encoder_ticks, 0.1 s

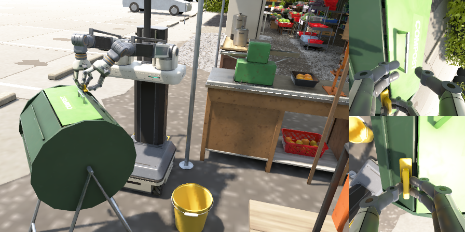R joints -4 103 213 0 -103 47, 668 -131 1057, 0 -1 -100, 72 -69 0, 6, tips 0 -12 145, 12 12 147, -12 11 147. L joints -8 101 206 31 -67 138, 774 -45 1104, 46 -54 -71, 50 -50 71, 27, tips 0 23 146, 12 -21 147, -12 -21 147. Torso joints 653. Camera 1960 660 1570, -89 -18 -42, -23 97 6
2004,3217,213,2043,878,2586,6,0,-12,145,12,12,147,-12,11,147,1960,3192,206,2398,1287,3616,27,0,23,146,12,-21,147,-12,-21,147,653

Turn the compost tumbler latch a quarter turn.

2005,3229,217,2048,864,2581,9,0,-14,145,12,14,147,-12,13,147,1953,3185,207,2390,1302,3621,27,0,23,146,12,-22,147,-12,-22,147,653
